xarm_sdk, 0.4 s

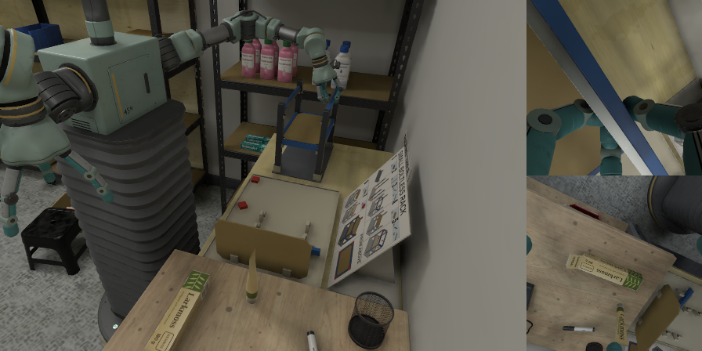R 307 -437 418, 0 0 -100, 0 100 0, 142, tips 0 -82 147, 71 41 147, -71 41 147. L 573 548 286, 38 4 -92, 92 7 38, 7, tips 0 16 145, 6 -7 141, -6 -7 141. Base. Camera 798 -715 781, -31 77 -57, 92 39 3
right.set_servo_cartesian([307.5, -437.3, 418.3, -180.0, -0.2, 180.0])
right.set_gripper_position(850)
right.move_thumb(0.0, -81.9, 146.7)
right.move_index(70.7, 40.8, 146.7)
right.move_middle(-70.7, 40.8, 146.7)
left.set_servo_cartesian([573.4, 547.6, 285.8, 157.5, -0.7, 94.5])
left.set_gripper_position(40)
left.move_thumb(0.0, 15.9, 144.5)
left.move_index(6.0, -7.0, 141.2)
left.move_middle(-5.5, -7.0, 141.0)
base.move(0.0, 0.0, 0.0)

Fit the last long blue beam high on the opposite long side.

right.set_servo_cartesian([307.7, -437.4, 418.2, -180.0, -0.1, 180.0])
right.move_thumb(0.0, -81.8, 146.7)
right.move_middle(-70.7, 40.8, 146.8)
left.set_servo_cartesian([575.3, 546.6, 274.5, 157.5, -0.7, 94.5])
left.set_gripper_position(0)
left.move_thumb(0.0, -1.4, 135.4)
left.move_index(-7.3, 4.2, 131.0)
left.move_middle(7.1, 4.3, 130.3)
base.move(0.1, 0.1, 0.0)
